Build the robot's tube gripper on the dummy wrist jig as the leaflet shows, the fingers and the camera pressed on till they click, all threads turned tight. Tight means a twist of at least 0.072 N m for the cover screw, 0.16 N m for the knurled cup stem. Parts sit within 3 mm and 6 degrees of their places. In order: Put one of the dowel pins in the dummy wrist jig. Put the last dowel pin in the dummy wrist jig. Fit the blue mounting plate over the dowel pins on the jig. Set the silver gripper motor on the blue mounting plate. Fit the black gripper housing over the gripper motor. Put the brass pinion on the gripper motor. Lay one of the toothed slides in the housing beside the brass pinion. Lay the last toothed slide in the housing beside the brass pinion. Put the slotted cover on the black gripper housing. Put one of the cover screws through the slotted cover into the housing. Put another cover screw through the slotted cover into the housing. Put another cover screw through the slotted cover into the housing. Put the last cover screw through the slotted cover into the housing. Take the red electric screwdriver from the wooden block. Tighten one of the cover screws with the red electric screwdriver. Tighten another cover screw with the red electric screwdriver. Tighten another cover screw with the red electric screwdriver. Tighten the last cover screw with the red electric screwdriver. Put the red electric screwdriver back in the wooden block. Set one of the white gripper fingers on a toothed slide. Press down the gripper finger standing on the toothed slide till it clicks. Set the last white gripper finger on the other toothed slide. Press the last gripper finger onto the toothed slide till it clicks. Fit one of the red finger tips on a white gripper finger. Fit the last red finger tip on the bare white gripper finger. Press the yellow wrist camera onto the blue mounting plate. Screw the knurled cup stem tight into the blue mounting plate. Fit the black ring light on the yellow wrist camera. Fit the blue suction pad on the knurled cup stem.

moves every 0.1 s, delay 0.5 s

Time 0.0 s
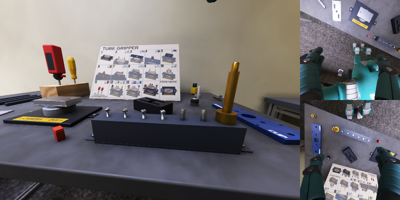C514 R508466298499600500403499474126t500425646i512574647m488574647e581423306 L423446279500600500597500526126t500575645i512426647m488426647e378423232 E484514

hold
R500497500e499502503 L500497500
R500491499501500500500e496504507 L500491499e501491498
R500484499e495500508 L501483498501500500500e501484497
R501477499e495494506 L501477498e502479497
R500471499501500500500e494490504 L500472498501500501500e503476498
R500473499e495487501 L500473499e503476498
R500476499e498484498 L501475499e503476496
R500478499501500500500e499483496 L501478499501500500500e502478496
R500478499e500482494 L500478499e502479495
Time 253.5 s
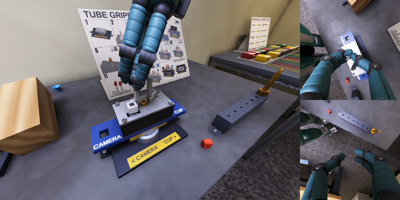C537 R582490284500600500554500584022t500480645i512519646m488520647e633446232 L493521290466591477499524597000t500509645i512499644m488488646e445439286 E500538

Lt500501500i500499500m500499500
Lt500502500i500497500m500498500
Lt500503500i500496501m500497500
L500500500501499498500t500504500i500495501m500496500
L500501500505495493500t500510500i500488502m500492500
L500503499510491487500t500508500i500487502m500495500
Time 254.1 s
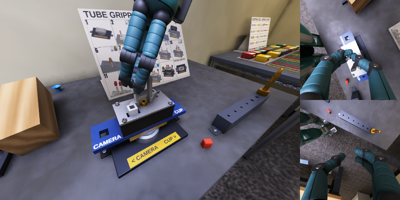C537 R582490284500600500554500584022t500480645i512519646m488520647e633446232 L493521290466591478499523597000t500509646i512499644m488487647e445440286 E500538

L500505499516487481500m500499500
L501507498519485479500i500494501
L501508497512490486500
L501509498505496494500
L501509500i500498500
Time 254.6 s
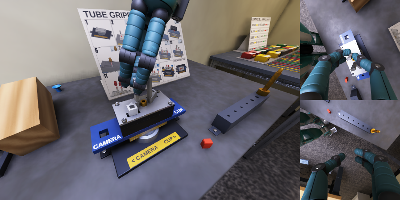C537 R582490284500600500554500584022t500480645i512519646m488520647e633446232 L493521290471594480497520598010t500515646i512493645m488482647e442439286 E500538

L500507501
L499505500i500499500
L499505500
L500507500500500500500i500499501
L500507500
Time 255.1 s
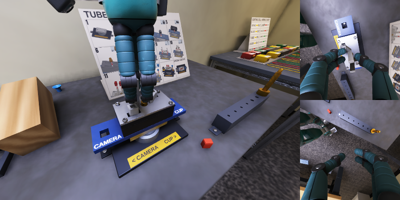C537 R582490284500600500554500584022t500480645i512519646m488520647e634446232 L494525290500600500481500598022t500520646i512482646m488481647e427435284 E500538

L499508501i500498503
Li500497503
Li500496504
hold
Li500495505
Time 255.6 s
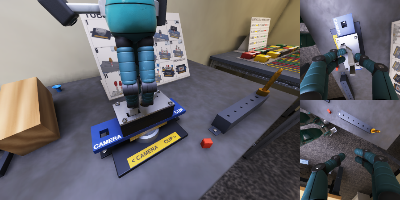C537 R582490284500600500554500584022t500480645i512519646m488520647e633446232 L495527290501600500480500598021t500520646i512483645m488481647e427436284 E500538

Li500494505
E503500
Li500493505 E518499
Li500492505 E547497
E581494
Li500491505 E609492
Li500491504 E623491
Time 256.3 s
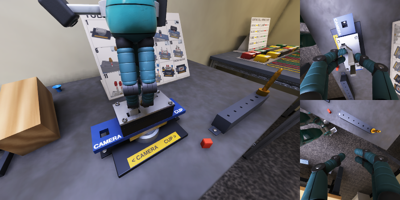C537 R582490284500600500554500584022t500480645i512519646m488520647e633446232 L495527290501600500481501598021t500520646i512484645m488481647e427436284 E500538

E620491
Li500490504 E600492
E566495
Li500490504
hold
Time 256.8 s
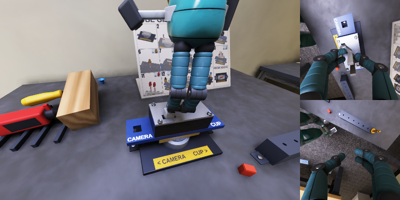C536 R596491251500600500580500560022t500480645i512519646m488520647e626446184 L517528287500600499517501599021t500520646i512483646m488481647e452437306 E521536

Li500489504
hold
hold
hold
L499506501t500501500i500488504m500499500
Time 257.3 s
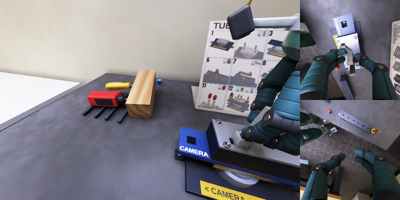C534 R597491209500600500598500521022t500480645i512519646m488520647e596447135 L540528275500600499556501583022t500520646i512482646m488481647e488437319 E545534

L499502501t500509500i500478503m500490500
L499497500t500518500i500466501m500482500
L499491499i500465500
L500482500i500482498
L500475500i500505499
L500473500i500513499
L499474501i500512500
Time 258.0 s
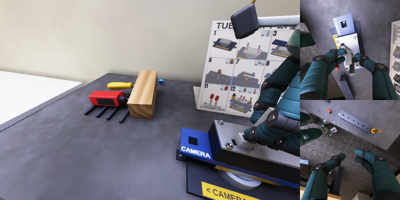C534 R596491208500600500598500520022t500480645i512519646m488520647e595447134 L540528275500600500557500582026t500522646i512479647m488479647e489437319 E546534

L496482506500499500500
L492493511500497500500i500503500
L489498516499496501500
L487498519499496501500e481497508
L485497521500496500500
